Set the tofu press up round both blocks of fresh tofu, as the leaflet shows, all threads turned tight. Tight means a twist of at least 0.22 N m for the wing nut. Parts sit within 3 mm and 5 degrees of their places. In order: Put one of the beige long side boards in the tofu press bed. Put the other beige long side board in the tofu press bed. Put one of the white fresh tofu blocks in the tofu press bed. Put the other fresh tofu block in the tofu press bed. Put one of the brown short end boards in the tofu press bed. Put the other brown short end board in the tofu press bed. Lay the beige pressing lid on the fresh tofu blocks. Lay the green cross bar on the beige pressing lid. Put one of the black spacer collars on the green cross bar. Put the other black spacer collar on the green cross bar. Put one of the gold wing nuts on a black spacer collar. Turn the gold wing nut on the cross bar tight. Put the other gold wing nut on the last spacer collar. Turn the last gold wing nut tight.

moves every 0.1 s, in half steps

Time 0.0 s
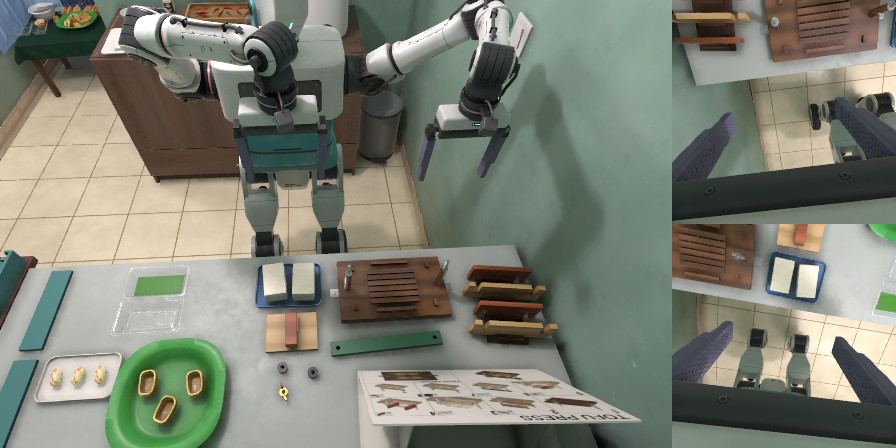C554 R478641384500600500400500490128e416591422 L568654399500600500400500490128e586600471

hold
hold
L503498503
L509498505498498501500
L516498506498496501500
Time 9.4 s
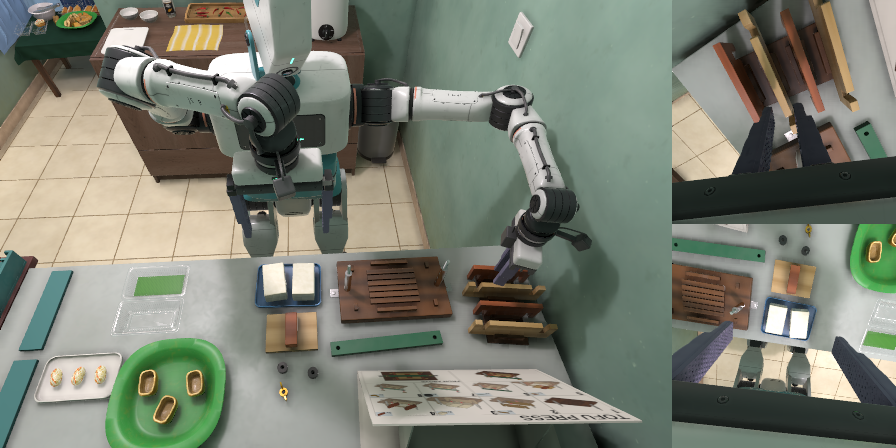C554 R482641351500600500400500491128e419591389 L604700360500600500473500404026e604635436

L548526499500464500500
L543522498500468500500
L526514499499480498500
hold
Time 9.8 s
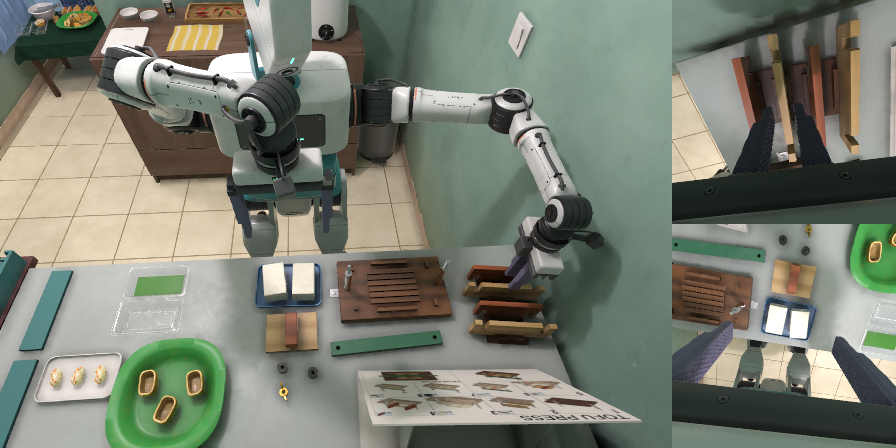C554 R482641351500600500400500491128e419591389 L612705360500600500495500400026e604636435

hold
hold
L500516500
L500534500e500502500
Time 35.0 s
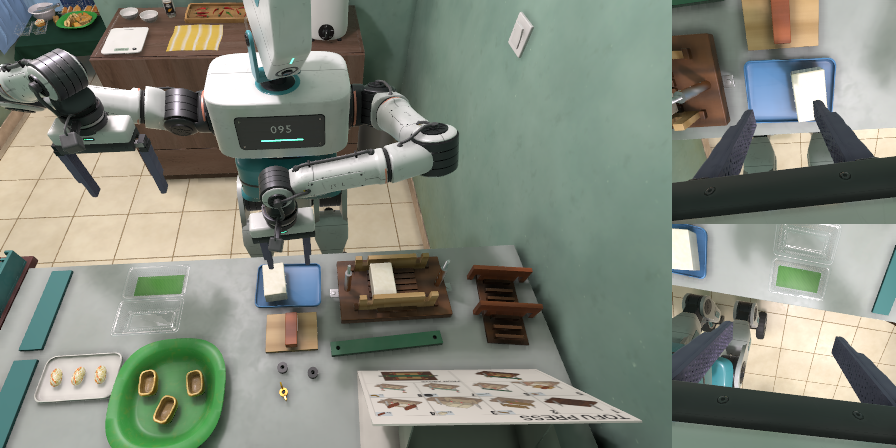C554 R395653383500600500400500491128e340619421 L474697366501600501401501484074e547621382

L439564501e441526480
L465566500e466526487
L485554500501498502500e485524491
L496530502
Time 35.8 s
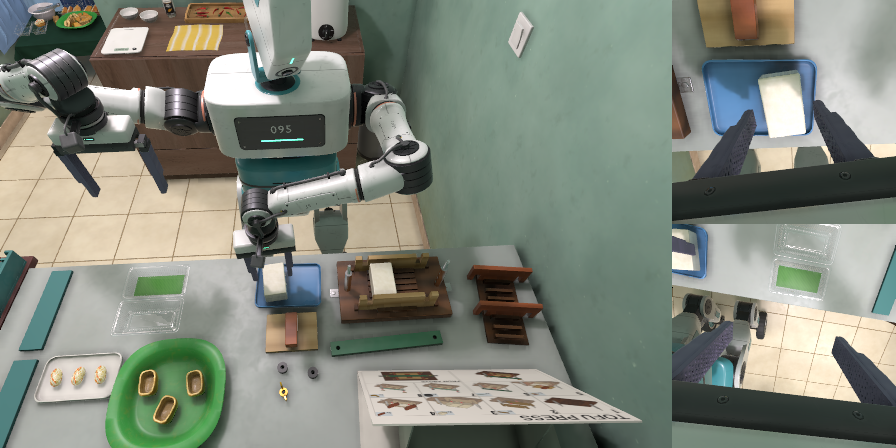C554 R395653383500600500400500491128e340619421 L465712366500600500402500482074e537627379

L502536499
L502544499
L500544500499500498500
L498538501
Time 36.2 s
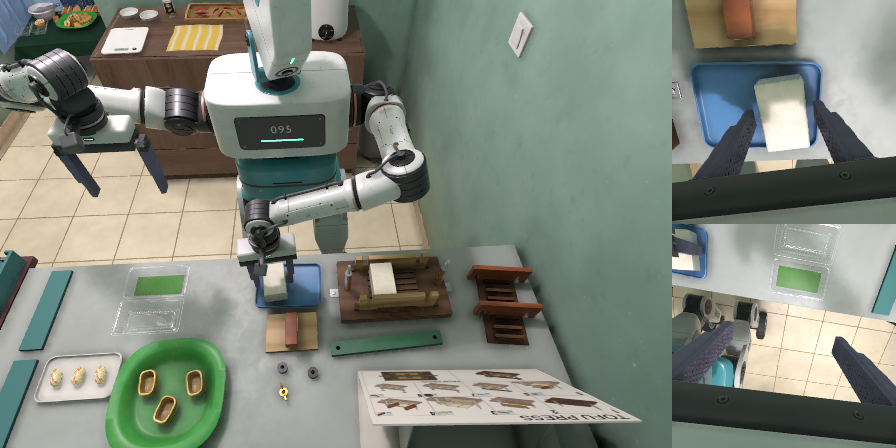C554 R395653383500600500400500491128e340619421 L465721366500600500402500482074e537632377

L500528500
L502514499
L500506500
hold
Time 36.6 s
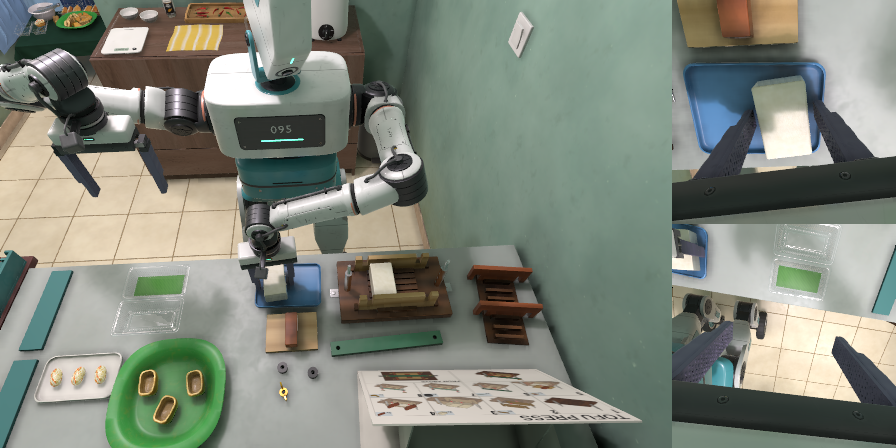C554 R395653383500600500400500491128e340619421 L465724366500600500402500482074e536634377

L500500500500500500497
L500498500500500500496
hold
hold
hold
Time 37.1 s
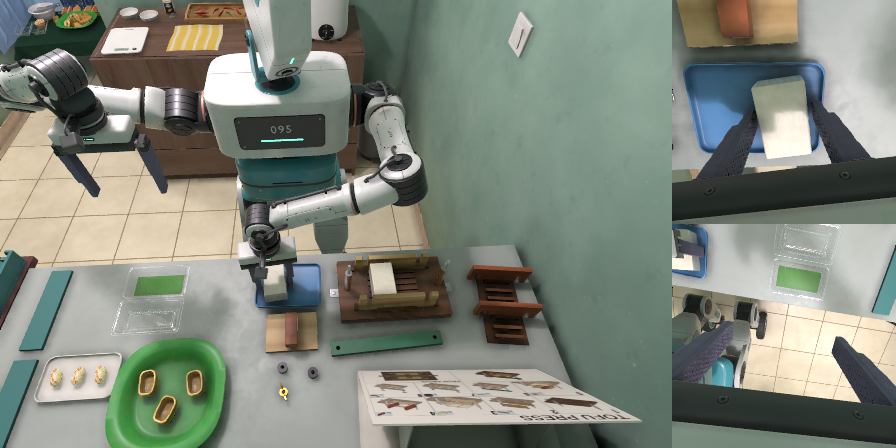C554 R395653383500600500400500491128e340619421 L465724366500600500402500482070e536634377

L500500500500500500497
hold
L500500500500500500497
hold
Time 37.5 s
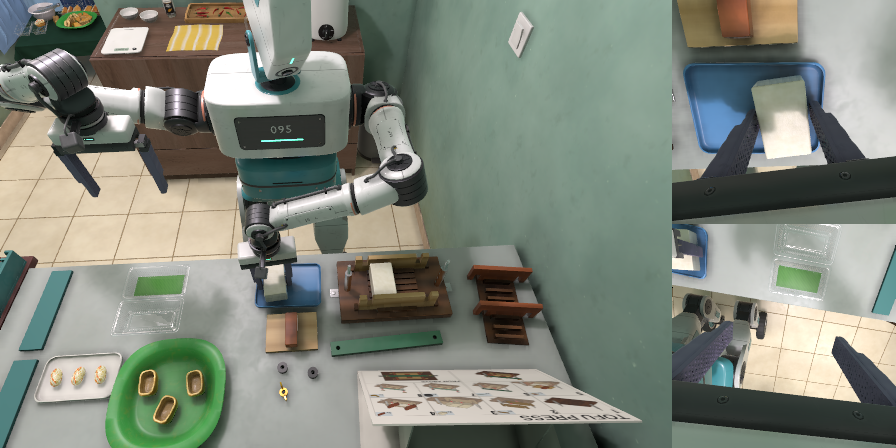C554 R395653383500600500400500491128e340619421 L465724366500600500402500482064e536634377

L500500500500500500497
hold
L500500500500500500497
hold
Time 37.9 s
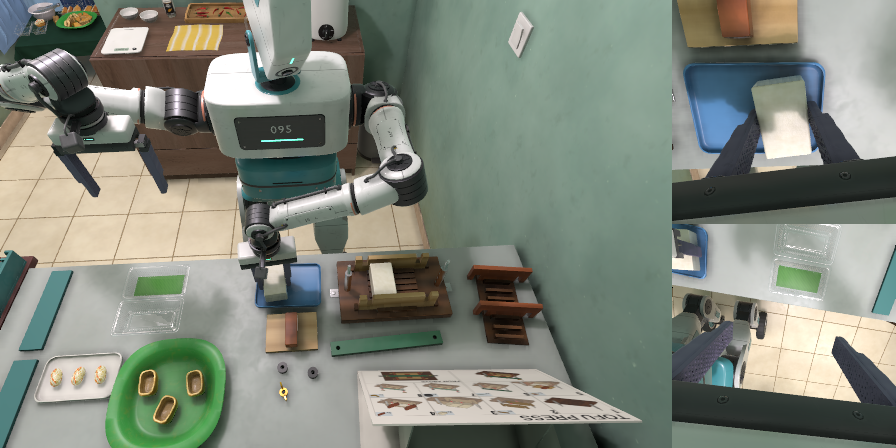C554 R395653383500600500400500491128e340619421 L465724366500600500402500482058e536634377

L500500500500500500497
hold
L500500500500500500497
hold
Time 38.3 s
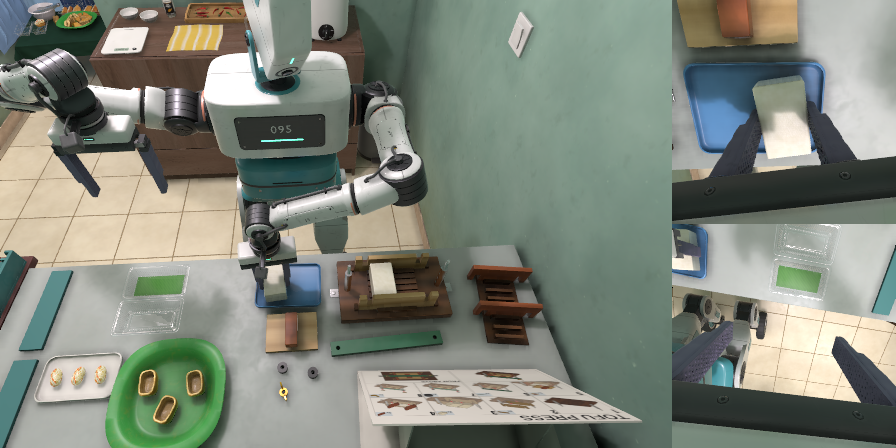C554 R395653383500600500400500491128e340619421 L465724366500600500402500482053e536634377

hold
L500500500500500500497
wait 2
L500502500500500500497
hold
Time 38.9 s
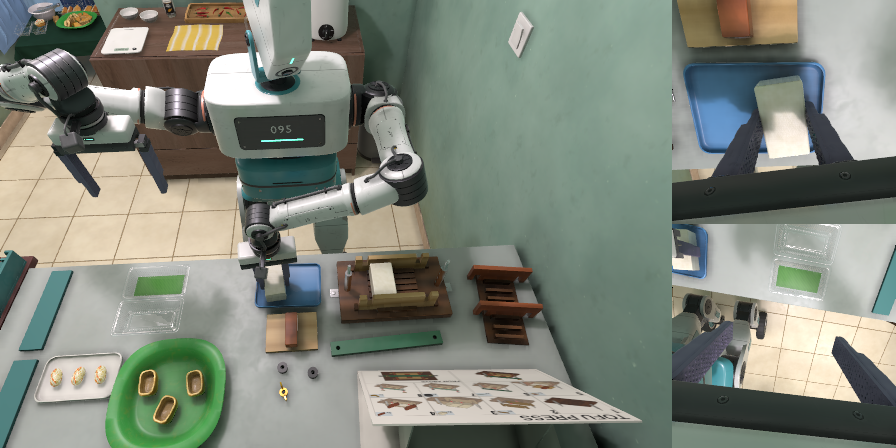C554 R395653383500600500400500491128e340619421 L465724366500600500402500482050e536634377

hold
L500500500500500500497
hold
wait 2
L500474500
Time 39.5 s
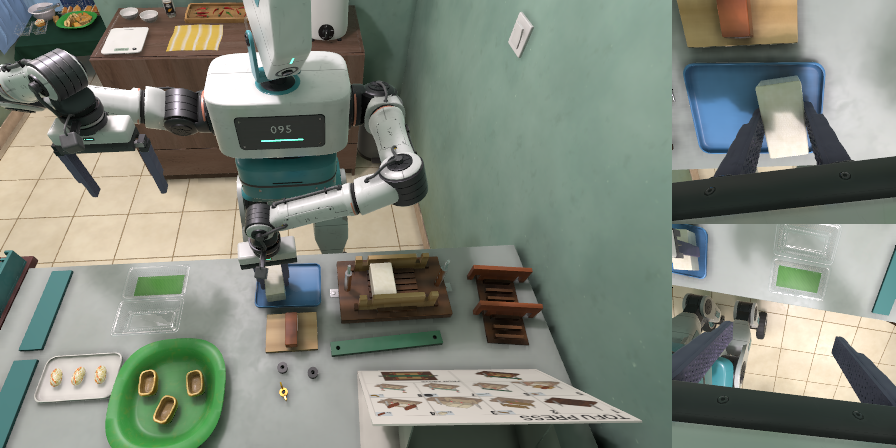C554 R395653383500600500400500491128e340619421 L465724366500600500402500482048e536634377

L500442500500500500497
L500414500500500500496e509452511
L500400500500502500508e509444516
L503394501500504500508e512448517
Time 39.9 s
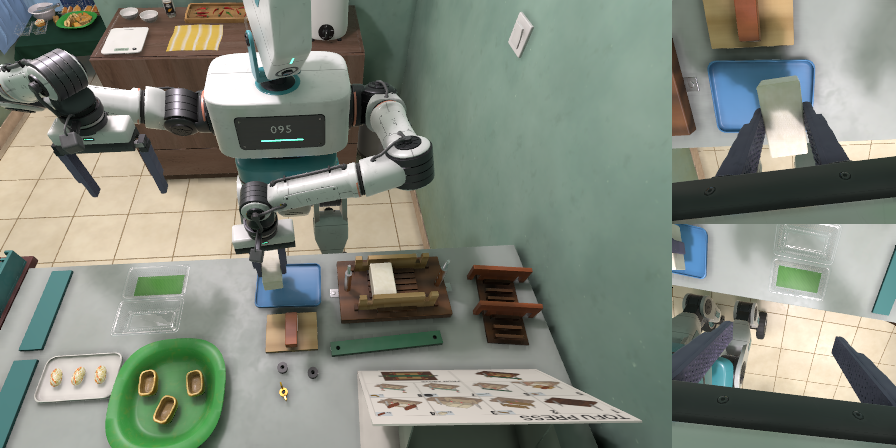C554 R395653383500600500400500491128e340619421 L465705366500600499401500483046e538625379

L507396501e513452518
L526404499500502500500e527456521
L550416500500502500500
L578446498500502500500
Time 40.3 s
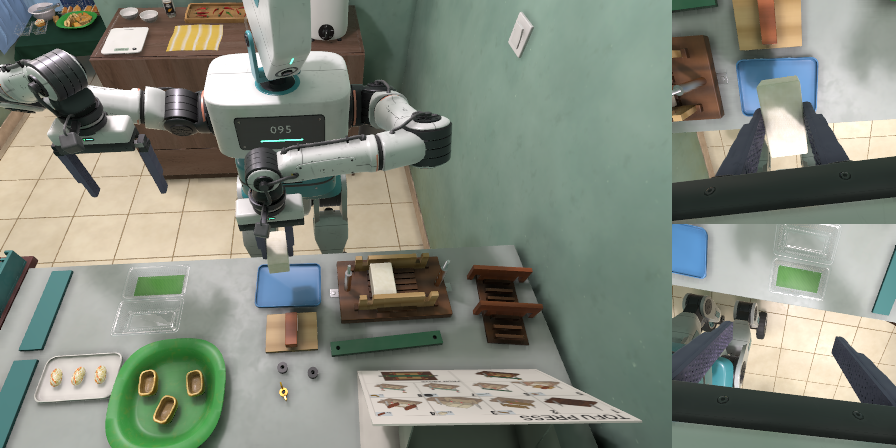C554 R395653383500600500400500491128e340619421 L473685366499600499401499485046e545616384

L598478498
L604498498502504499500
L606508497e588512535
L606512497e587514542
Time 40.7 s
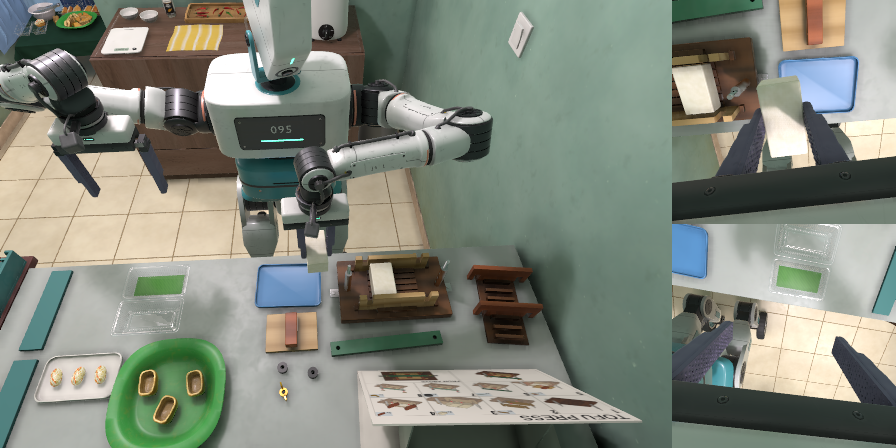C554 R395653383500600500400500490128e340619421 L496685366499600500401499487046e565618391

L605512499499502498500e582518547
L605512499499504498500e579524550
L606510497e572526553
L607512499502502499500e567528558
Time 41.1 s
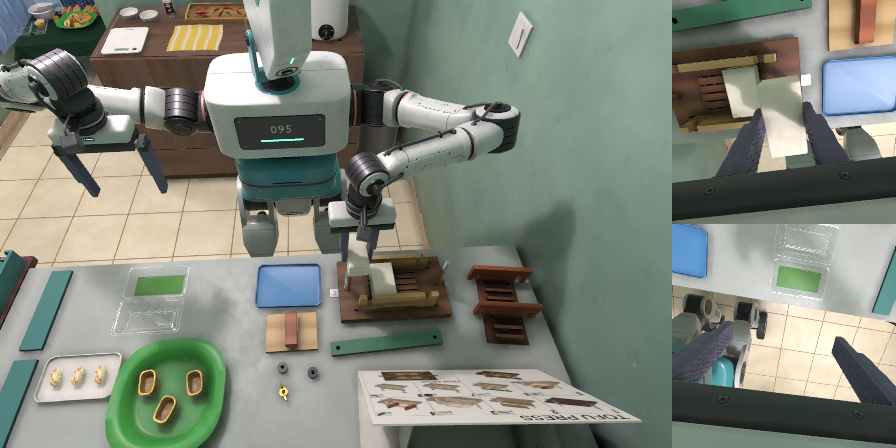C554 R395653383500600500400500491128e340619421 L519688365499600499401499489046e583623402

L605512499e560524561
L604512498499502498500
L604514498499504498500
L598524498
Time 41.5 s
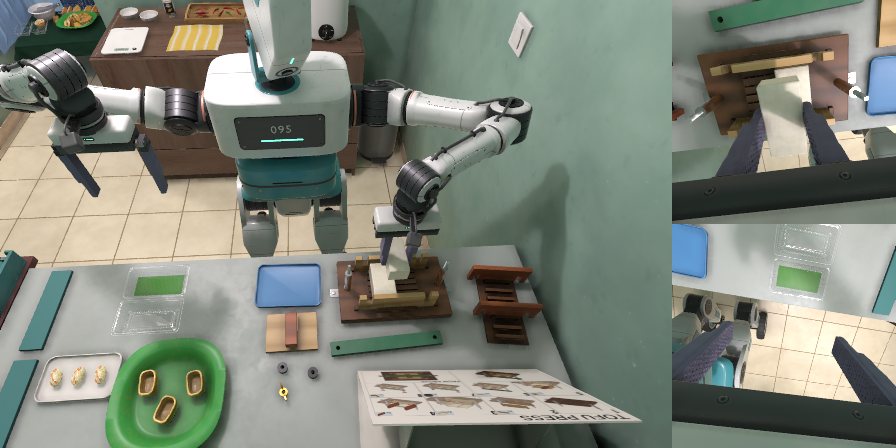C554 R395653383500600500400500491128e340619421 L542691365499600499400499491046e595629416

L587534499
L558542498499502498500
L528546499
L508530499
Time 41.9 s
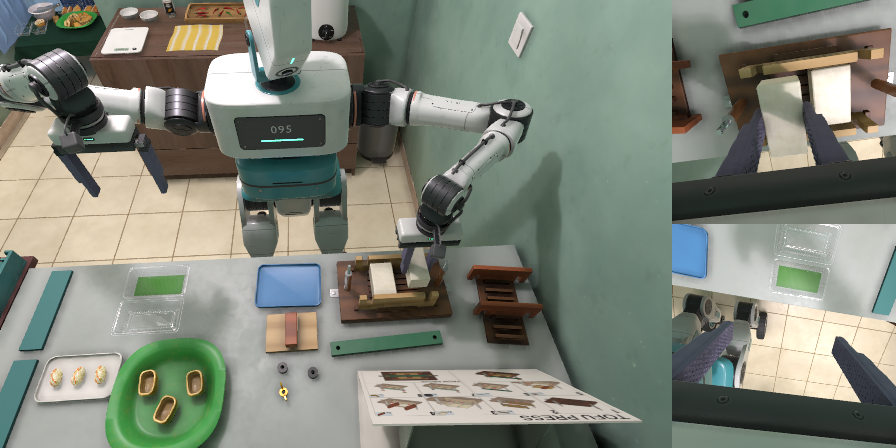C554 R395653383500600500400500491128e340619421 L553701365500600499400500492046e600635424

hold
hold
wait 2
L498506501502500499500
L498514501
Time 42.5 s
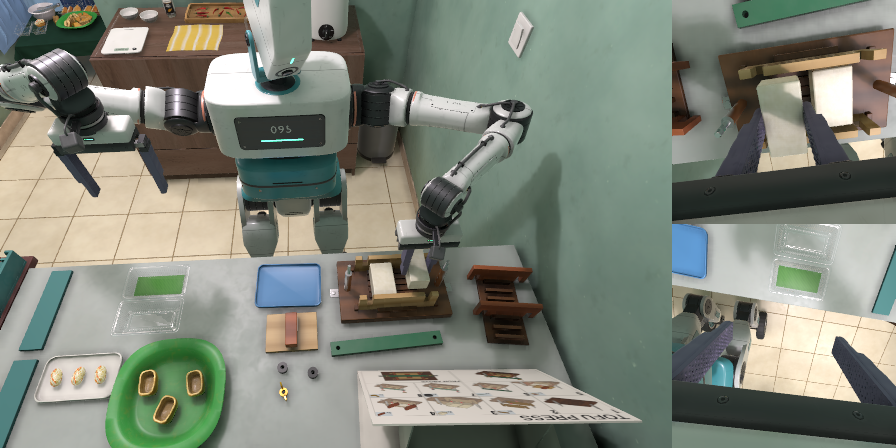C554 R395653383500600500400500491128e340619421 L553701365500600499400500492046e600636423

L498518501503500501500
L498518501
L500524500
L501532502e500502500
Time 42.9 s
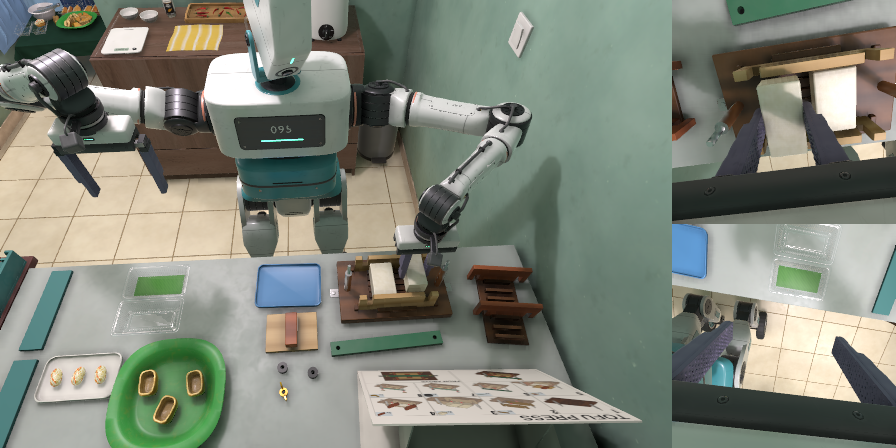C554 R395653383500600500400500491128e340619421 L552706365500600501400500492046e600638423

L501538502
L500542500
L500538500
L500528500
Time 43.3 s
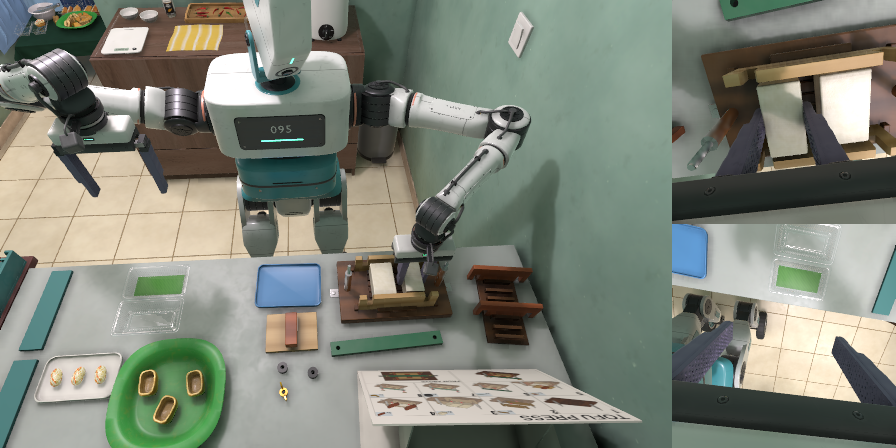C554 R395653383500600500400500491128e340619421 L552715365500600501400500492046e600639422

L500514500
hold
hold
L498502501500500500514
hold
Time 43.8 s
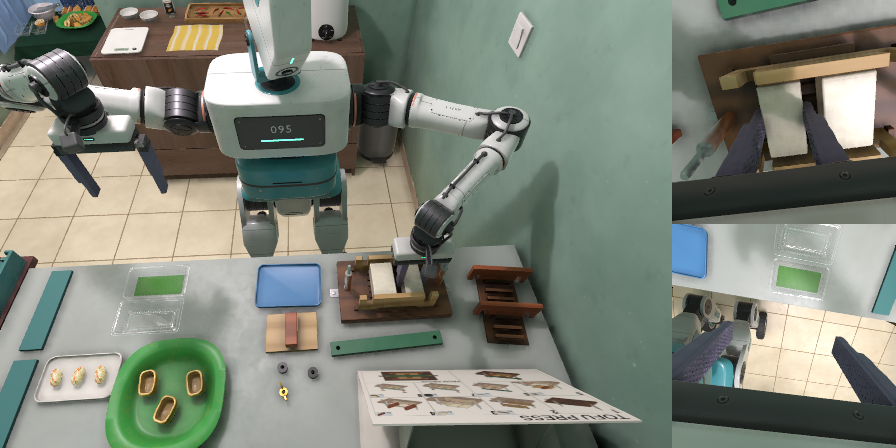C554 R395653383500600500400500491128e340619421 L552717365500600501400500492046e600640422

hold
hold
L500502500
hold
L502498499
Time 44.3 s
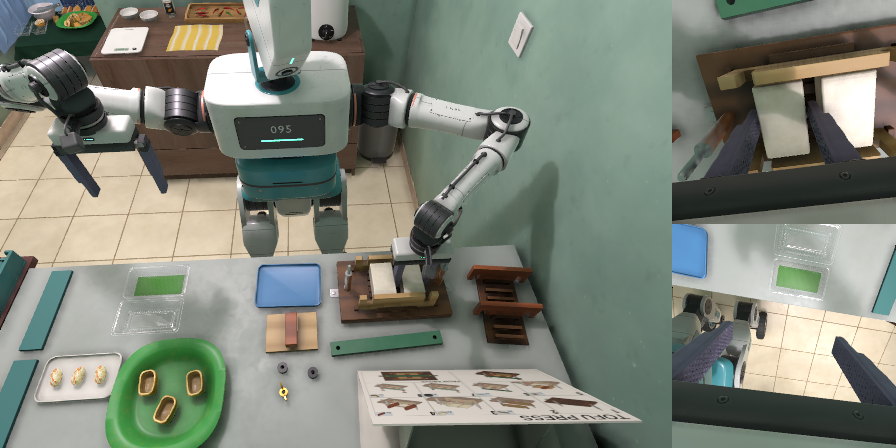C554 R395653383500600500400500491128e340619421 L552717365500600501400500492060e600640422

L502484499
L500468500
L498462501
L498464501
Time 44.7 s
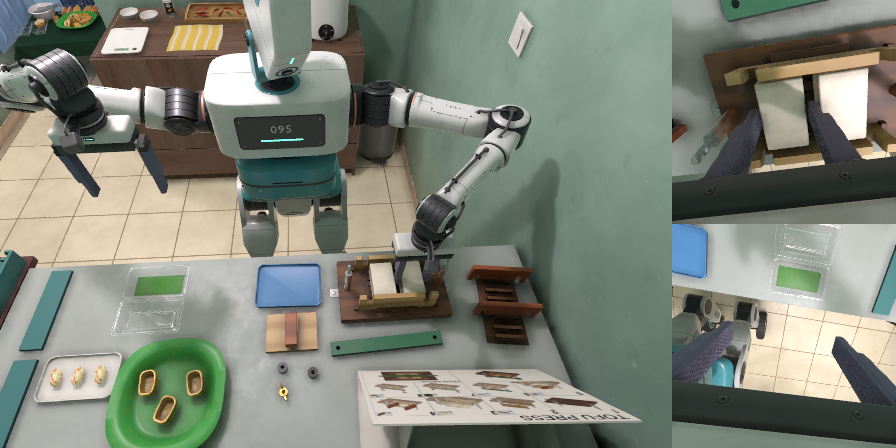C554 R395653383500600500400500491128e340619421 L552712365500600501400500492060e600639423

L493474499499500507500
L486488498498500516500
L484494498498500521500
L487494499499500518535
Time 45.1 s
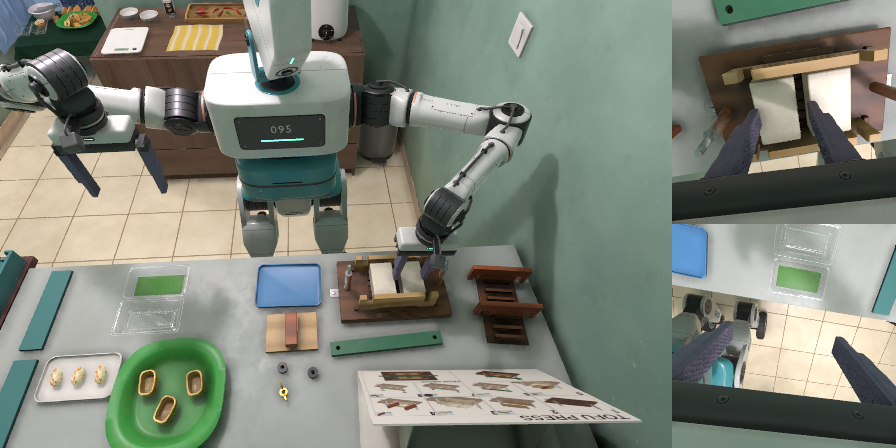C554 R395653383500600500400500490128e340619421 L550708365490600499401490492060e602639426

L491496500500500511500
hold
hold
hold
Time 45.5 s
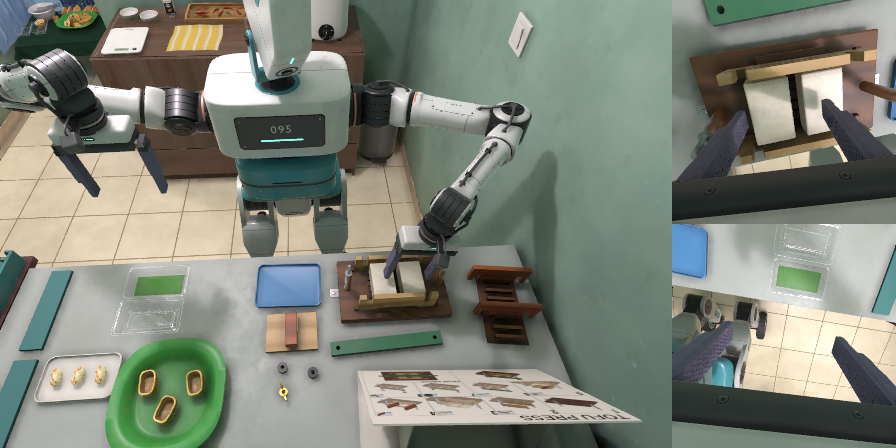C554 R395653383500600500400500491128e340619421 L549707365485599500401485492095e602640427

hold
L500502500
L500514500
L498526501
L494520501
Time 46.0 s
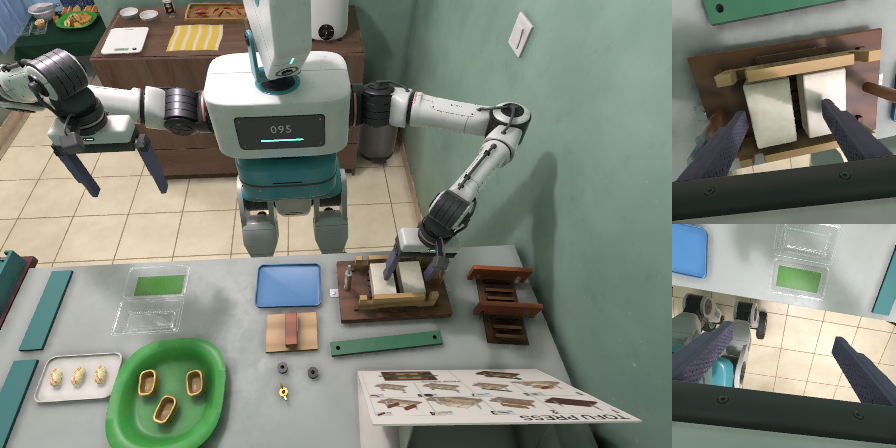C554 R395653383500600500400500491128e340619421 L549709365486599499401486492095e602640426

L491506500
L488500499
L488500499
L487500499
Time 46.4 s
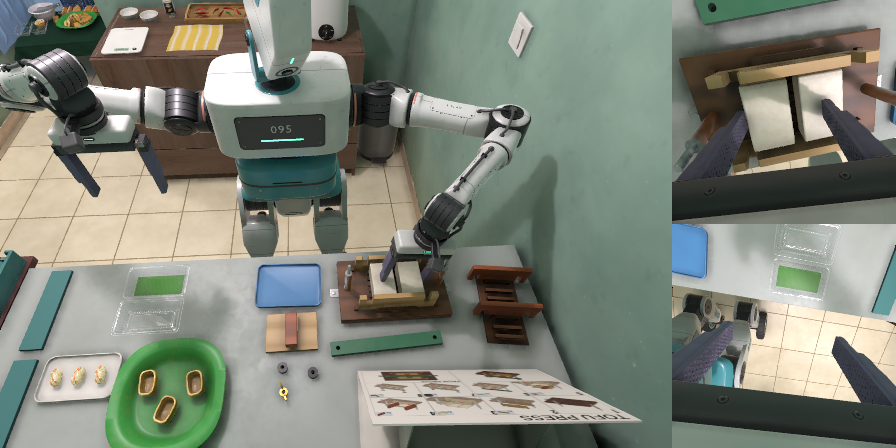C554 R395653383500600500400500491128e340619421 L547711365486599500401486492095e601640425

L487500499
Le499494498
hold
L504498500
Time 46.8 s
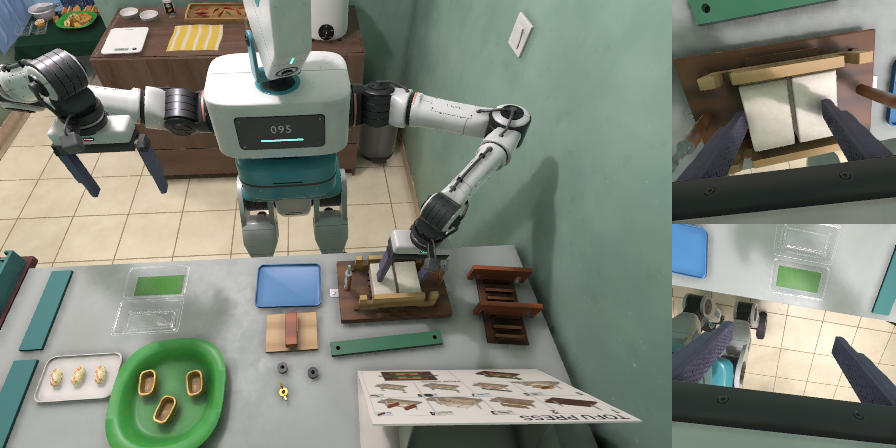C554 R395653383500600500400500491128e340619421 L545711365486599499401486492095e601640424

L509496500
hold
hold
hold
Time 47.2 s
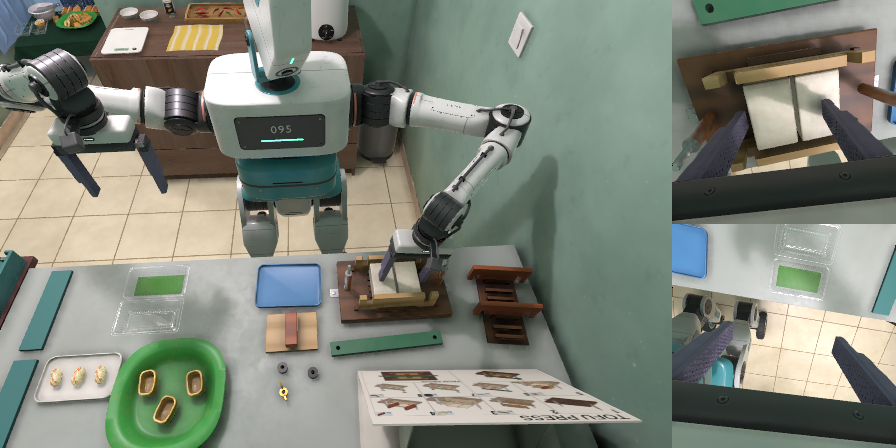C554 R395653383500600500400500491128e340619421 L546711365486599500401486493095e601640425

L500472500500492500460
L502442499500484500460
L504426498501474497460
L511426500500466496500
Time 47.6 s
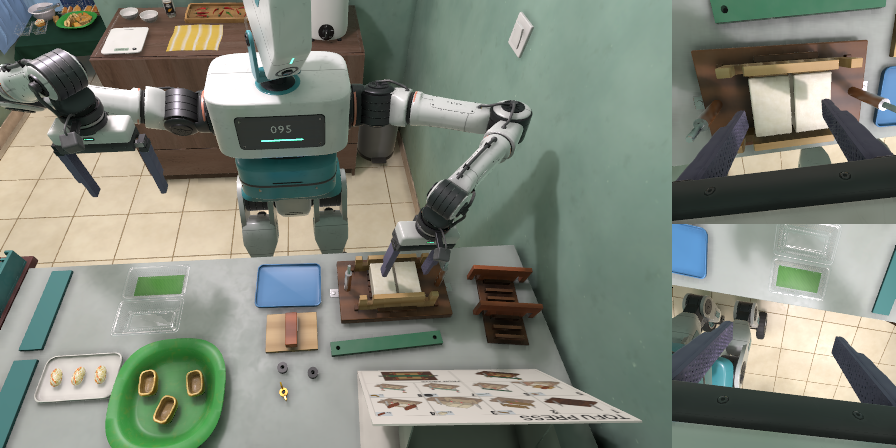C554 R395653383500600500400500491128e340619421 L546700365486599498403486481089e601637426

L525430502502464495460e501474513
L539438504503464497460
L557456505503464497471
L571478508503462497500
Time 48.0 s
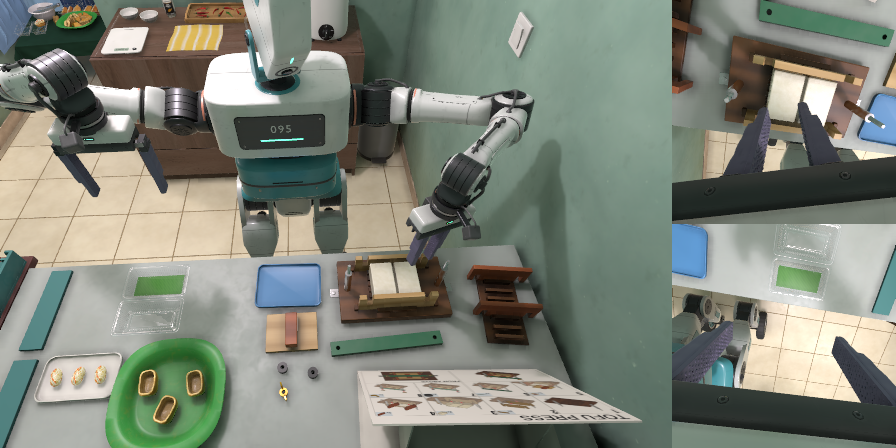C554 R395653383500600500400500491128e340619421 L555687365490599496411489455026e602634430

L578494509503462497500
L581506510503464497500
L581512510502464495500
L579514511502462495500
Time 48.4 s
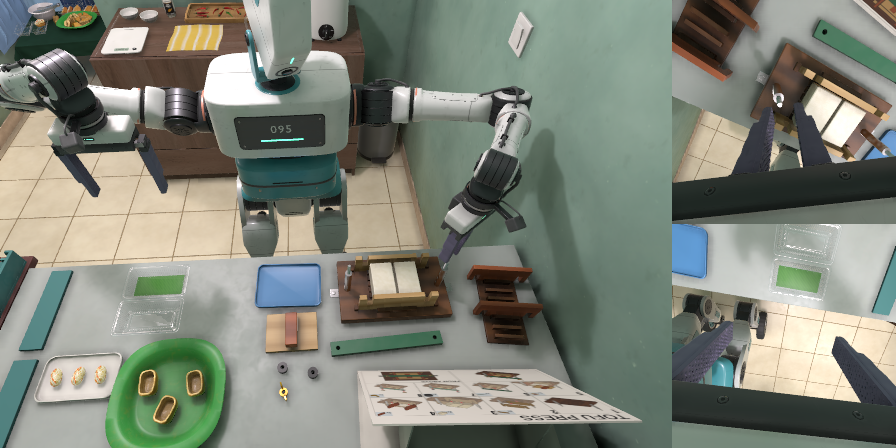C554 R395653383500600500400500491128e340619421 L572687367494600495427492432026e605637438

L579512511503462497500
L578512509503464497500
L578512509503464497500
L579512511503462497500
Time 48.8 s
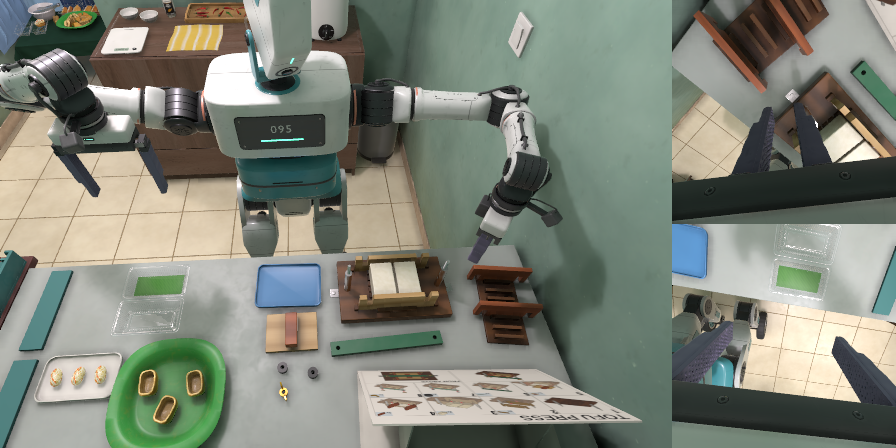C554 R395653383500600500400500491128e340619421 L589690370497600496449495414026e606640444

L579514511504462498500
L577520510504464498500
L572530510503464497500
L566538510503464497500
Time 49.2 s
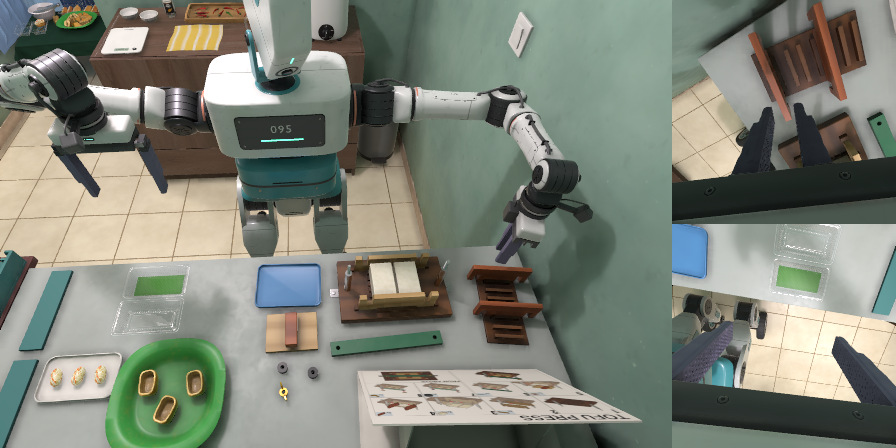C554 R395653383500600500400500491128e340619421 L606695372499600498475498403026e607643447

L546546506504466498500
L526550504504472498500
L512532501502484499500
hold
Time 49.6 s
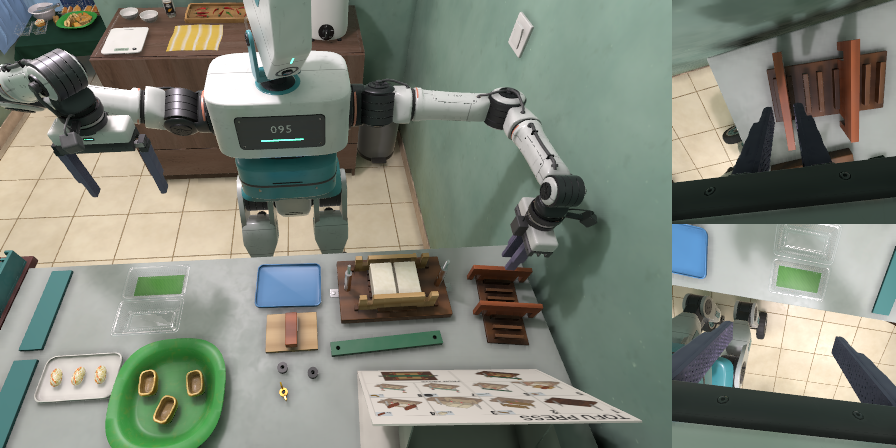C554 R395653383500600500400500491128e340619421 L613704373500600501495501400026e607644447

hold
hold
L497522497499500498500
L495544498
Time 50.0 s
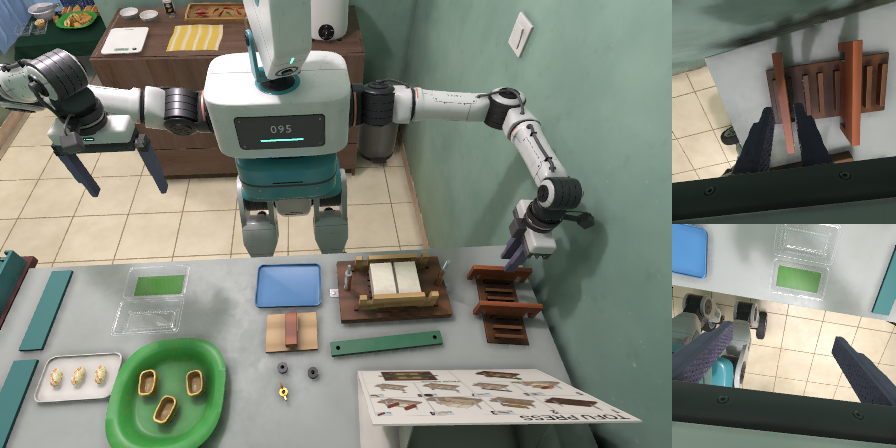C554 R395653383500600500400500491128e340619421 L613707373500600500496500400026e607644447

L497548499
L499538498
L499522498
hold
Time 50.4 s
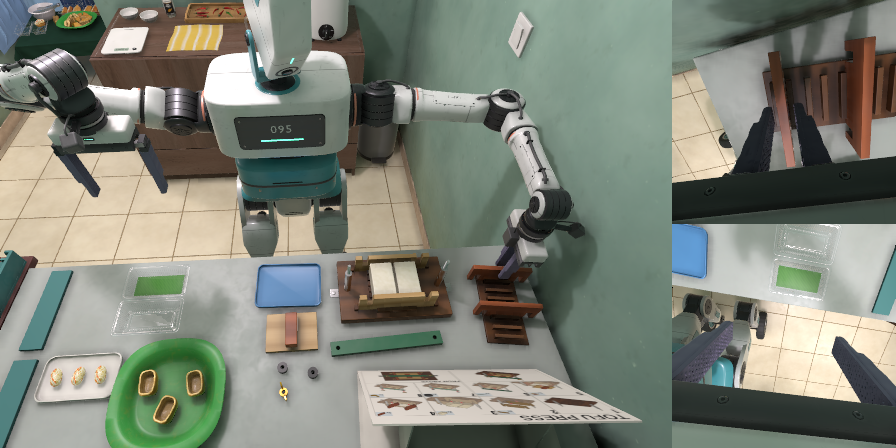C554 R395653383500600500400500491128e340619421 L612714373500600500496500400026e607645447

hold
L501500502500500500474
hold
hold
hold
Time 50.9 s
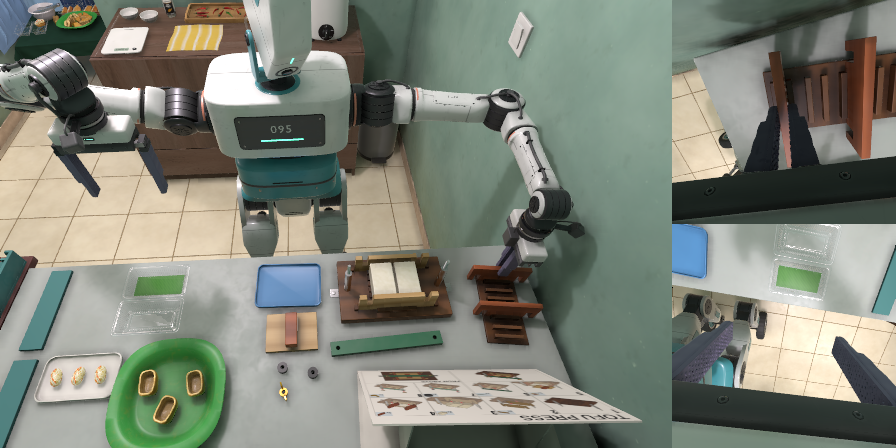C554 R395653383500600500400500491128e340619421 L612714373500600500496500400011e607645448

hold
hold
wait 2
L500470500500504500500
L500440500500512500500
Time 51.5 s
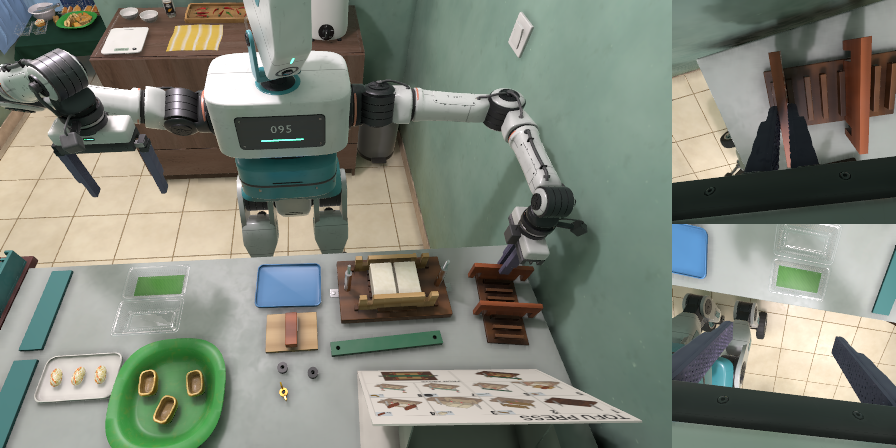C554 R395653383500600500400500491128e340619421 L612709373500600500493500400011e607645448

L499422498500522500500
L499420498500532500500
L497418499500538500500
L494418501500538500500
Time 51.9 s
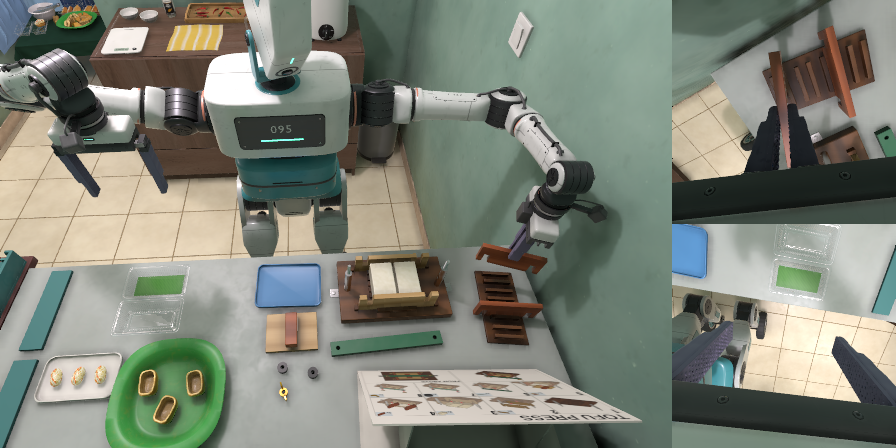C554 R395653383500600500400500491128e340619421 L612692373500600500469500405011e607643446

L484420498502538499500
L470426496502538499500
L451440493500538500500
L435456492500538500500
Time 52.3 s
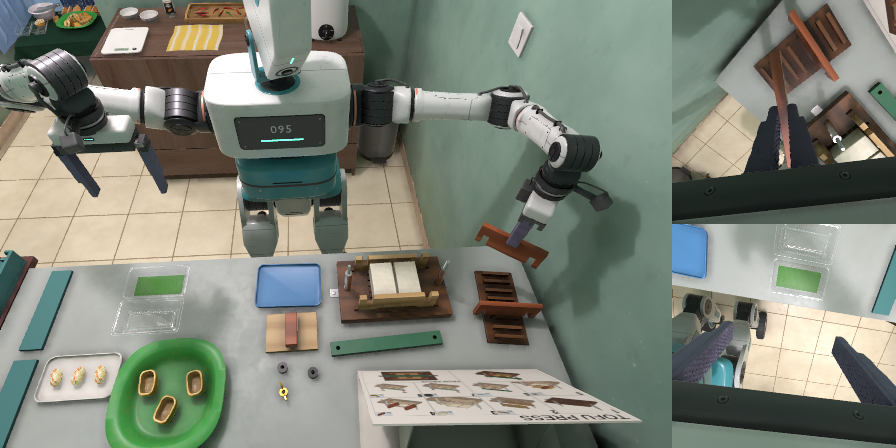C554 R395653383500600500400500491128e340619421 L604677372501600500443500418011e606639442

L425476489500538500500e495480483
L419490490500538500500e495484485
L417496491501538502500
L417500491501538502500
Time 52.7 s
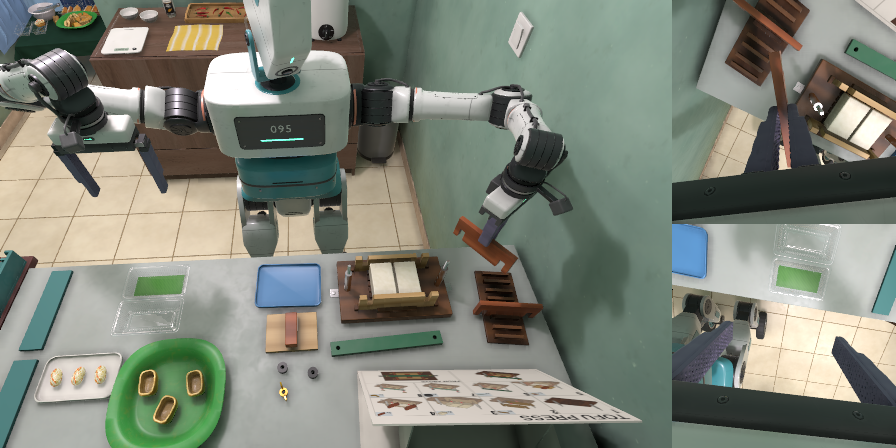C554 R395653383500600500400500490128e340618421 L589675370501600500424501435011e605636437

L418502488501538502500
L418504488500538500500
L419512490500536500500
L423522490501538502500
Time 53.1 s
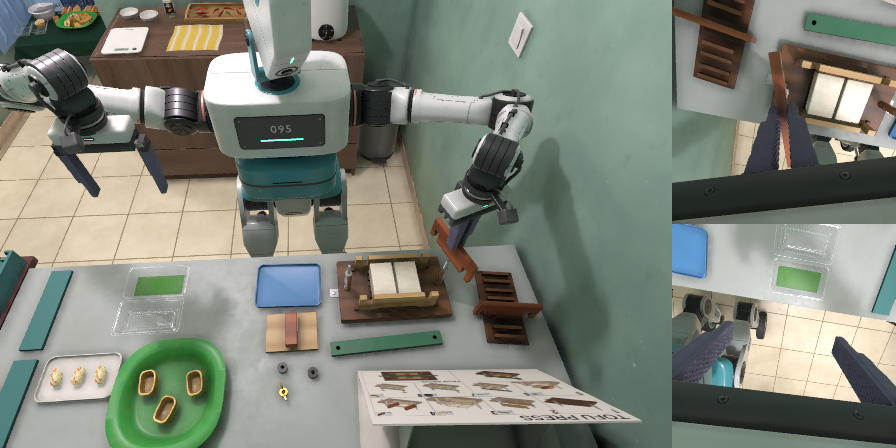C554 R395653383500600500400500491128e340619421 L571676367501600500409501459011e603634430

L435542492501538502500
L449558494501536502500e495506485
L470562496501534502500e500510496
L486554498498528501500e503514503
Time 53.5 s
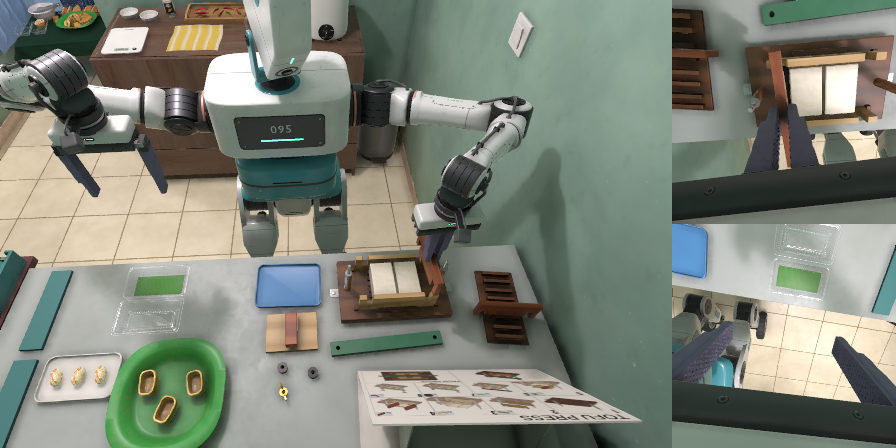C554 R395653383500600500400500491128e340619421 L559689366501600500401501488011e601636426

L496534500500516500500
hold
hold
L500500500
hold
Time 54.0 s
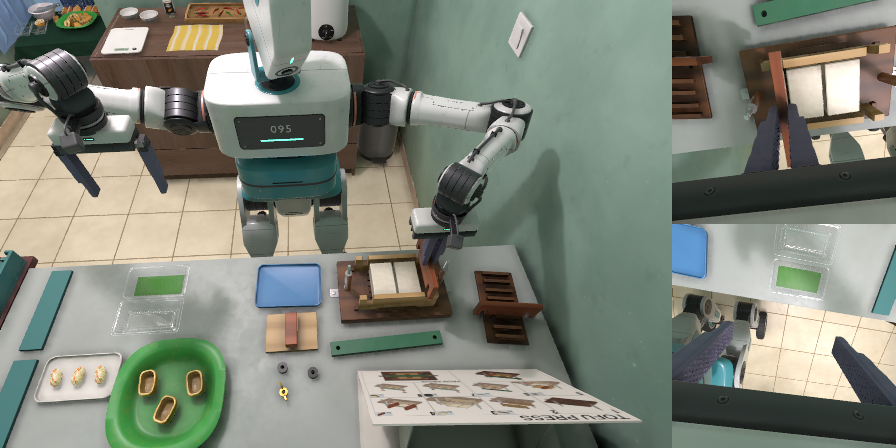C554 R395653383500600500400500491128e340619421 L559692366501600500400501493011e601637426

L502506499498500501500
L504512498496498502500
L504514498
L502512499
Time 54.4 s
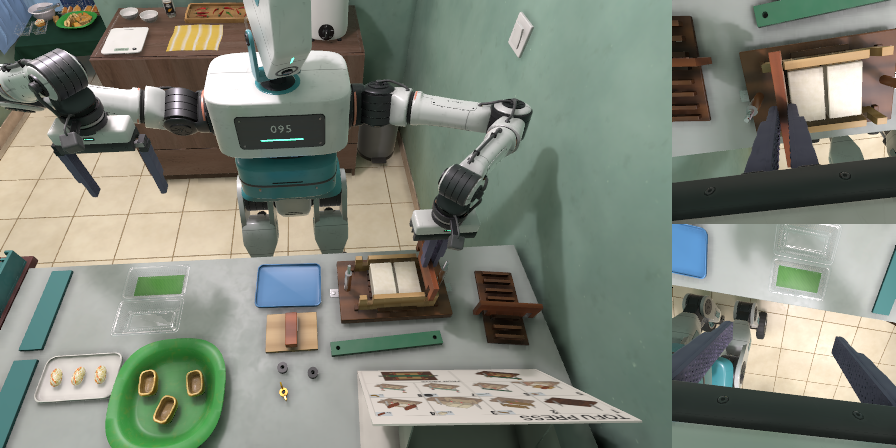C554 R395653383500600500400500491128e340619421 L559694366500600499400500492011e602638427

L500510500
L500510500
L500516500
L500524500
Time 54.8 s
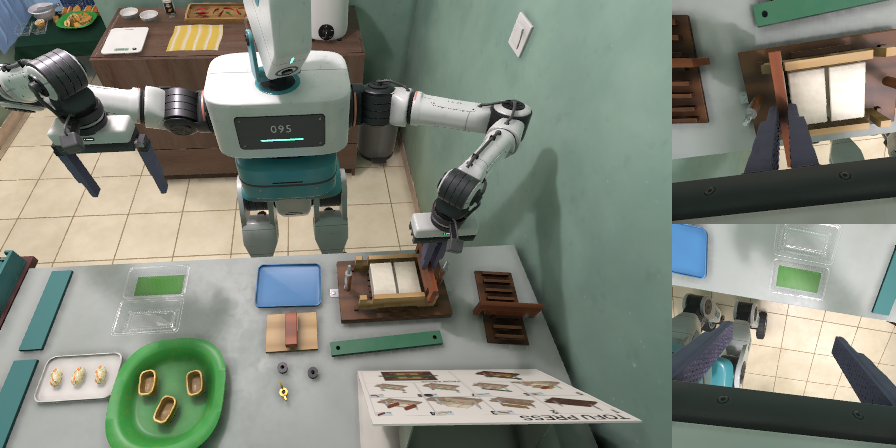C554 R395653383500600500400500491128e340619421 L559696366500600499400500492011e602639428

L500532500
L500538500
L500540500
L500538500
